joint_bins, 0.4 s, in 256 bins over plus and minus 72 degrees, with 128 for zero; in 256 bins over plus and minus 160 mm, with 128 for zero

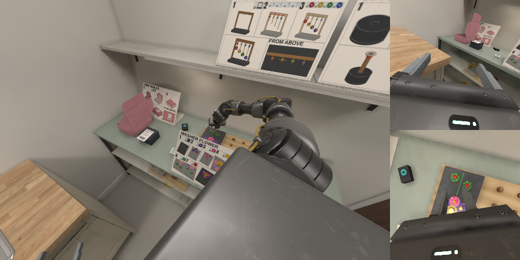R joints 25 72 -47 82 -42 -34 -54, 470 -688 160, 36 -38 -85, -73 -69 0, 33. L joints 15 51 -75 93 38 14 -136, 489 256 162, 82 -58 -7, -58 -81 -5, 110. Torso joints 946. Base. Head -48 45. Camera 105 -61 824, 47 -53 -71, -74 -67 0

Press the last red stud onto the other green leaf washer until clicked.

done
